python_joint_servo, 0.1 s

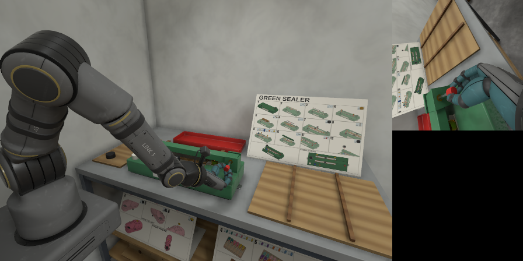R joints 100 35 45 131 -29 -30 121, 408 -328 98, 100 -3 -2, -3 -62 -78, 9, tips 13 28 104, 20 52 105, 5 48 105. Torso joints 557. Base. Camera -125 -499 437, 84 43 -34, 44 -90 -3
arm.servo_j([1.740, 0.619, 0.784, 2.293, -0.499, -0.525, 2.120])
arm.gripper.move(0.009)
arm.move_thumb(0.013, 0.028, 0.104)
arm.move_index(0.020, 0.052, 0.105)
arm.move_middle(0.005, 0.048, 0.105)
torso.move(0.557)
base.move(0.000, 0.000, 0.000)

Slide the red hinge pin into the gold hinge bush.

arm.servo_j([1.696, 0.629, 0.774, 2.269, -0.457, -0.521, 2.103])
arm.gripper.move(0.000)
arm.move_thumb(0.015, 0.046, 0.098)
arm.move_index(0.018, 0.039, 0.100)
arm.move_middle(0.004, 0.044, 0.103)
